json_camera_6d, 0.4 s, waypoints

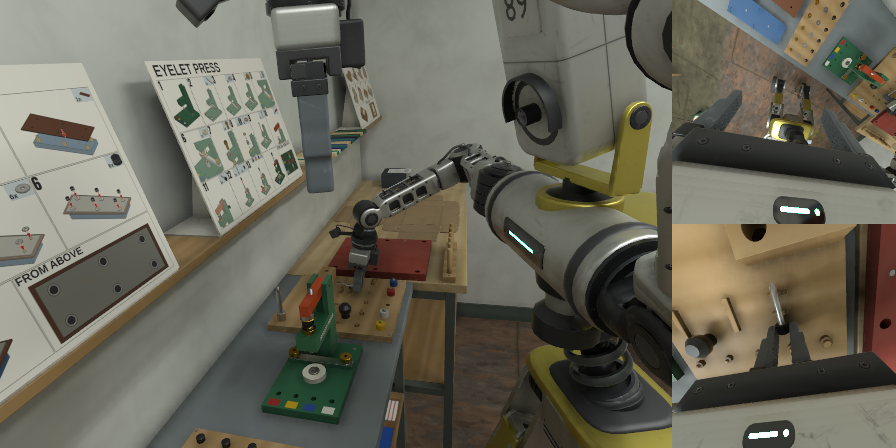R 60 166 1155, -9 91 40, 27 -36 89, 16. L -15 -58 387, 8 93 35, -4 -35 94, 110. Base. Camera 1429, -8 -93 -35
{"right": {"position": [0.060, 0.166, 1.155], "rotation": [-0.960, -0.184, 0.211, 0.266, -0.362, 0.894], "gripper": 0.016}, "left": {"position": [-0.015, -0.058, 0.387], "rotation": [-0.996, 0.086, -0.009, -0.038, -0.351, 0.936], "gripper": 0.110}, "base": [0.000, 0.000, 0.000]}

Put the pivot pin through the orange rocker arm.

{"right": {"position": [0.067, 0.141, 1.015], "rotation": [-0.965, -0.067, 0.253, 0.260, -0.359, 0.896], "gripper": 0.000}, "left": {"position": [-0.015, -0.058, 0.387], "rotation": [-0.996, 0.085, -0.009, -0.039, -0.351, 0.936], "gripper": 0.110}, "base": [0.000, 0.000, 0.000]}
